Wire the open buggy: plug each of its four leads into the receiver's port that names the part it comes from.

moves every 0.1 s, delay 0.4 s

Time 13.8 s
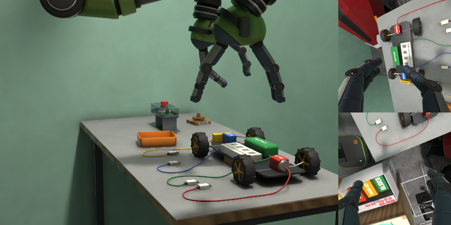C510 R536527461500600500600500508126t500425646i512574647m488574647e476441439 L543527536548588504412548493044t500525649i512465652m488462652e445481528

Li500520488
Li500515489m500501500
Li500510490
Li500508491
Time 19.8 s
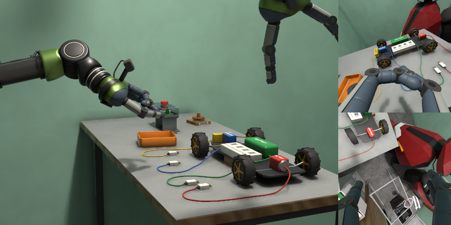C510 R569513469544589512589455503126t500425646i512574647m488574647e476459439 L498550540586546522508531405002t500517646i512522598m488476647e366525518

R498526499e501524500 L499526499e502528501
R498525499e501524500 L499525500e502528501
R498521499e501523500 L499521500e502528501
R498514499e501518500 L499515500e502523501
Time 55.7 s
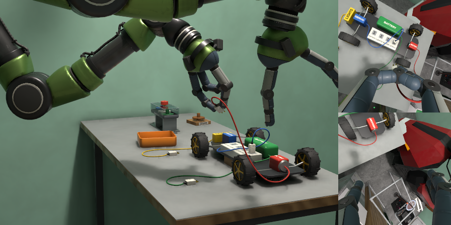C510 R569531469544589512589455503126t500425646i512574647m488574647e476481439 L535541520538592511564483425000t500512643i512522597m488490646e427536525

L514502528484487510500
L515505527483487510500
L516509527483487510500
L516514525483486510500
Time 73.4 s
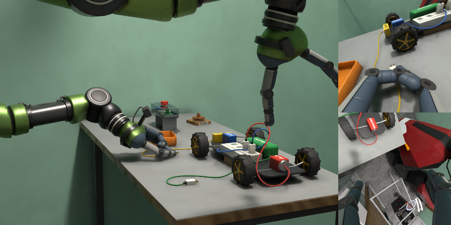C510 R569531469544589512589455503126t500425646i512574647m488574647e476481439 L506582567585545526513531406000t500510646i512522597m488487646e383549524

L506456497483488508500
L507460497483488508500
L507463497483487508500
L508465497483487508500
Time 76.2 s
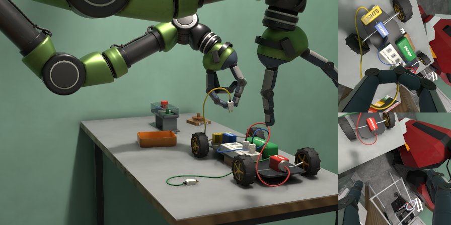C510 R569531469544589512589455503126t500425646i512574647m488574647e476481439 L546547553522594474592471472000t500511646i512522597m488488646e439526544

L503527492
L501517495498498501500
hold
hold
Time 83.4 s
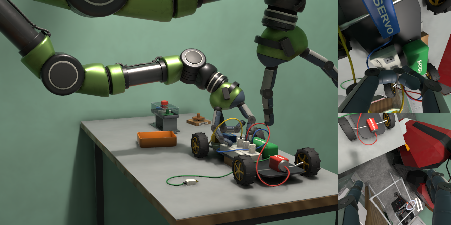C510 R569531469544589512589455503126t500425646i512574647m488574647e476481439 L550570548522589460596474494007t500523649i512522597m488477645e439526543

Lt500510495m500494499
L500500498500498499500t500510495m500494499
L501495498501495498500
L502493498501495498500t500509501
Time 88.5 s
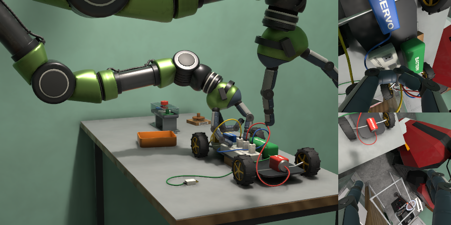C510 R569531469544589512589455503126t500425646i512574647m488574647e476481439 L550569547531588464594466498001t500516647i512522597m488475646e433531540

Lm500498500
L499494501m500497499
L497482505m500496498
L495466510502501499500
L493451514506504498500m500499500
L490443515510507496500t500499500m500501501
L488440512514510495500t500499499
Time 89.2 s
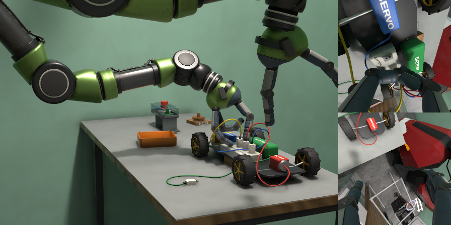C510 R569531469544589512589455503126t500425646i512574647m488574647e476481439 L550569547531588464594466498002t500518646i512522597m488476647e433531540

L483446504517512494500
L478454494519513493500m500501500
L474466482520514493500
L471478473520514493500
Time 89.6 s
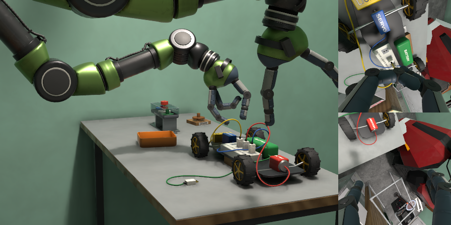C510 R569531469544589512589455503126t500425646i512574647m488574647e476481439 L548553552532589469593463491003t500518646i512522597m488474646e434530542

L471488467520514493500
L472496466519514493500
L474501466519514493500
L475503466519513493500
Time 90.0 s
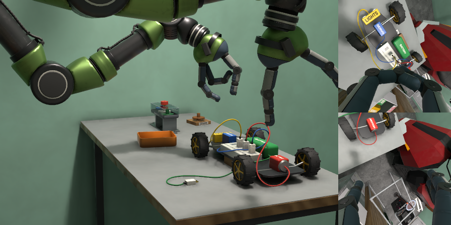C510 R569531469544589512589455503126t500425646i512574647m488574647e476481439 L541538551536592484586460469002t500517645i512522597m488475647e432532541

L476504467519513493500
L476504467519513493500
L476504467519514493500
L476504467520514493500
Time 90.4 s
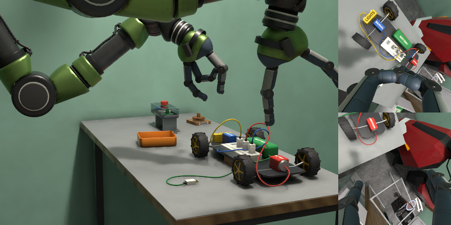C510 R569531469544589512589455503126t500425646i512574647m488574647e476481439 L532537540543590498576463447002t500517645i512522597m488475647e424538534

L476504468520514493500
L476504468519513492500
L475505468519513492500
L475505468519513493500
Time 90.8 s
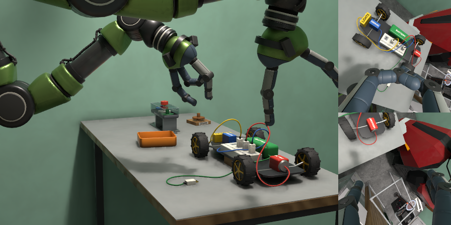C510 R569531469544589512589455503126t500425646i512574647m488574647e476481439 L524539529551585511564471429002t500517645i512522597m488475647e414543528

L475507467519514493500
L475510467519514493500
L477517468519514493500
L479524471519513493500
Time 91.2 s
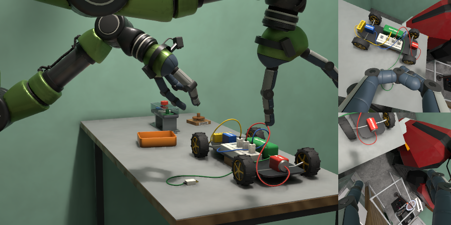C510 R569531469544589512589455503126t500425646i512574647m488574647e476481439 L518540521560578520552482416002t500517645i512522597m488475647e402546523

L484533476519513493500
L490542482520514492500
L497549489519514492500
L502555496518513493500
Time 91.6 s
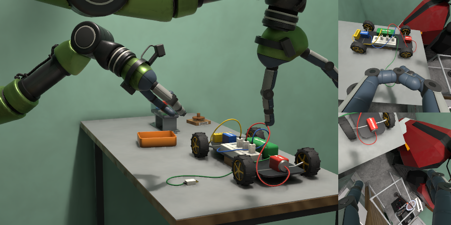C510 R569531469544589512589455503126t500425646i512574647m488574647e476481439 L510543510569567526537498407002t500517645i512522597m488475647e390548522

L505553501515511494500
L506546503511507496500
L505533503507504498500
L502518501503502499500
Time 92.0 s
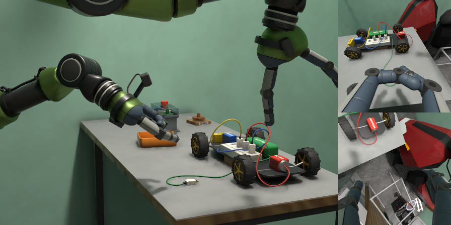C510 R569531469544589512589455503126t500425646i512574647m488574647e476481439 L507558503580553528521519404002t500517645i512522597m488475647e378549524

hold
hold
hold
L504503502
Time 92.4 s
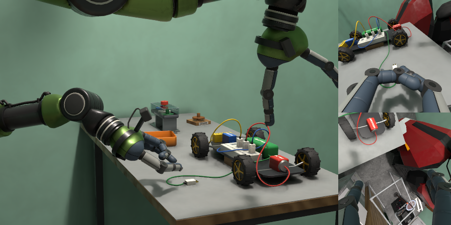C510 R569531469544589512589455503126t500425646i512574647m488574647e476481439 L509572504585545527514531406002t500517645i512522597m488475647e375548525

L508507503
L513511505
L514513506
L512514506
L510514505
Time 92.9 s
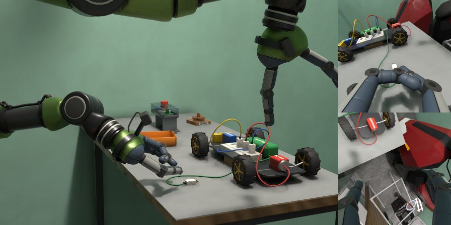C510 R569531469544589512589455503126t500425646i512574647m488574647e476481439 L509574504585545527514531406002t500517645i512522597m488475647e375548525

L507512503
L504510502
L502506501
hold
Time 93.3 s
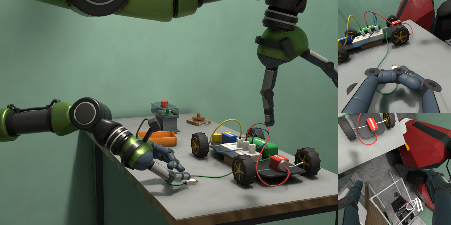C510 R569531469544589512589455503126t500425646i512574647m488574647e476481439 L514578506585545527514531406002t500517645i512522597m488475647e379549524

hold
Lt500501501
hold
Lt500502501
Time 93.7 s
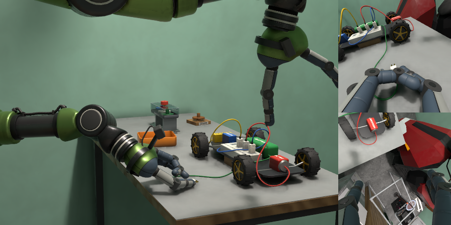C510 R569531469544589512589455503126t500425646i512574647m488574647e476481439 L516582507585545527514531406002t500517645i512522597m488475647e381549523

Lt500501500m500513500
Lt500490500m500517497
Lt500488500m500517497
Lm500516495
Lt500493499m500518494
Lm500518493
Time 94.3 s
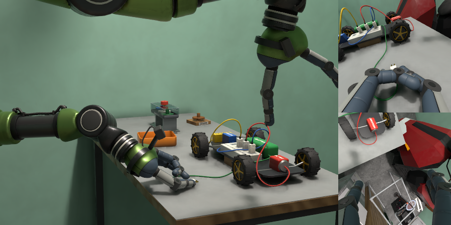C510 R569531469544589512589455503126t500425646i512574647m488574647e476481439 L516582507585545527514531406000t500517645i512522597m488480647e381549523

Lt500493498
hold
Lm500516493
Lt500492497
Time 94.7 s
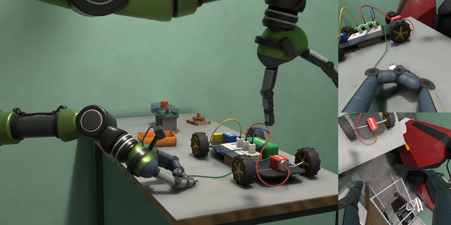C510 R569531469544589512589455503126t500425646i512574647m488574647e476481439 L516582507585545527514531406000t500511647i512522597m488487646e381549523

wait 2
L501488502
L502475504498500501500
L504458507493496502500
L505450509488492504500
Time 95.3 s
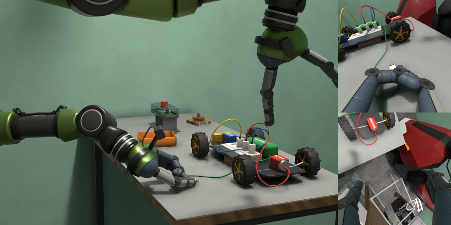C510 R569531469544589512589455503126t500425646i512574647m488574647e476481439 L516582507585545527514531406000t500511648i512522597m488488646e381549523

L505447510484489506500
L505450510482487507500
L505454510481486508500
L506459512481486508500
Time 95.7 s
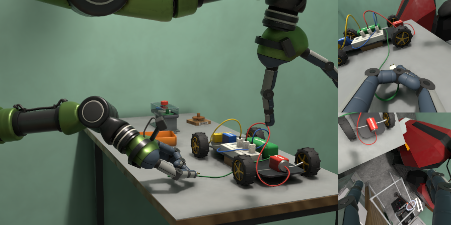C510 R569531469544589512589455503126t500425646i512574647m488574647e476481439 L517576508584547527514529405000t500512648i512522597m488488646e382549523

L508463515481486507500
L509467517481486507500
L510470520481486507500
L511474521481487507500
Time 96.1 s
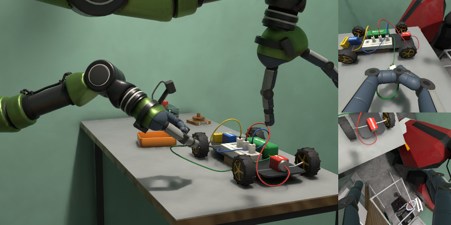C510 R569531469544589512589455503126t500425646i512574647m488574647e476481439 L518561511578557527524514404000t500512648i512522597m488488646e389548522

L512478523481487507500
L513482525481486508500
L514485527481486508500
L514488528481486507500
